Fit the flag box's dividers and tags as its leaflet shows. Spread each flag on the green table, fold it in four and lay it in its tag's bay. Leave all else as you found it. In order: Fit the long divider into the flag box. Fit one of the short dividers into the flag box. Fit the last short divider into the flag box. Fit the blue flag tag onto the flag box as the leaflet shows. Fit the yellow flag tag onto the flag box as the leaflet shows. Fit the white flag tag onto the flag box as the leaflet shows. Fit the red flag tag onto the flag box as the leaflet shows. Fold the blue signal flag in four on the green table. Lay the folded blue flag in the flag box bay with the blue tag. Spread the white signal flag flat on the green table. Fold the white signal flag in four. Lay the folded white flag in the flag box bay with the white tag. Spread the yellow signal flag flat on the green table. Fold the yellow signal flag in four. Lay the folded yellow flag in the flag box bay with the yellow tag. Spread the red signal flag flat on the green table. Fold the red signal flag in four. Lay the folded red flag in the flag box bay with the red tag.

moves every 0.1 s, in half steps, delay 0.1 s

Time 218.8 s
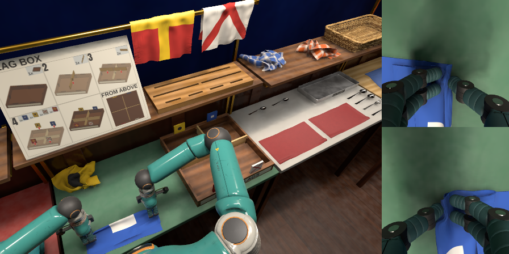C545 R462749370500600499545499411004t500491646i512513646m488512647e526657390 L406749342501600499456501590004t500510646i512489647m488488647e361687282

Rt500506499i500495500m500494500 Lt500499499i500505500
Rt500501499i500495500m500499499 Li500505500m500502499
Ri500494500m500499499 Li500506500
R501504502t500504498i500498499m500497499 Li500506499
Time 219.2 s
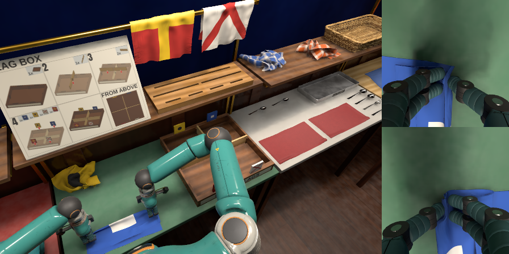C545 R462749370500600499545499411003t500491646i512510647m488512647e526657390 L406748342501600499456501590003t500512646i512492647m488490647e361686282

Rt500515494i500492496m500489496 Lt500497499i500502499m500502499
Rt500524487i500484492m500481492 Lt500487494i500508496m500510496
Rt500530482i500478489m500475488 Lt500477488i500516492m500517492
Lt500472483i500521488m500521489
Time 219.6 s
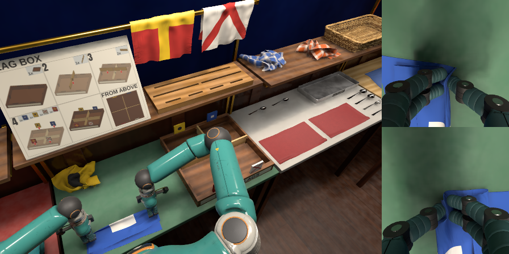C545 R462749370500600499545499411000t500494645i512509646m488509646e526657390 L406749342501600499456501590000t500509645i512495646m488493646e361687282

R501504502
Rm500478489 Li500520489
hold
L500504500
hold
hold
L497504499
R503506501
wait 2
R501504502
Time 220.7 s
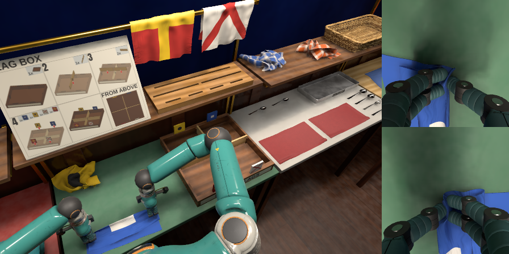C545 R462749370500600499545499411000t500494645i512509646m488509646e526657390 L406749342501600499456501590000t500509645i512495646m488493646e361687282

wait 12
R502494499 L499494498
R501480497 L501480497
R501466497502500499500i500479489 L503466497503500501500
R501458497 L503456497
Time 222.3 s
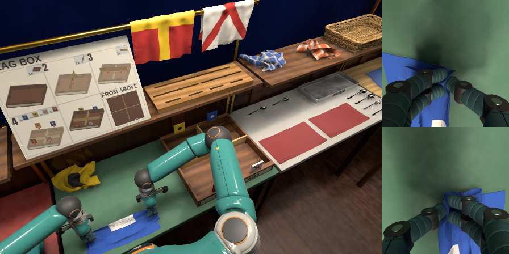C545 R462745369500600500545500411000t500494645i512509646m488509646e527654390 L406745341500600500456500590000t500508644i512495646m488494645e360685282

R504454494 L502452495
R504452494500502500500 L504452494
R503452492 L504452494
R503452492 L503450492
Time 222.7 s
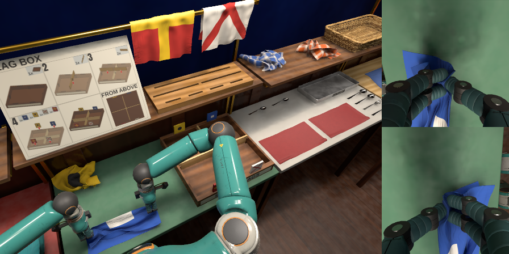C545 R463734368500600501544500410000t500494645i512509646m488509646e529648390 L407734340500600501456499590000t500507644i512495645m488495645e359680282

R505452492e507466495 L505450492
R505452492 L505450492
R505452492 L505452492
R503452492t500526483 L504452494
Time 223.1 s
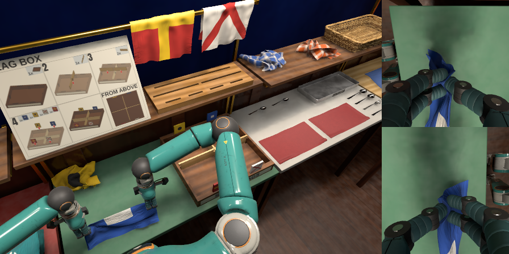C545 R464724366500600501544500410000t500495645i512509646m488508646e531642389 L408724338500600501456499590000t500507644i512495645m488495645e358675283

R503450492 L504452494
R505452492 L503452492
R503456492 L505456492e496462501
R504460494 L504460494e496452500
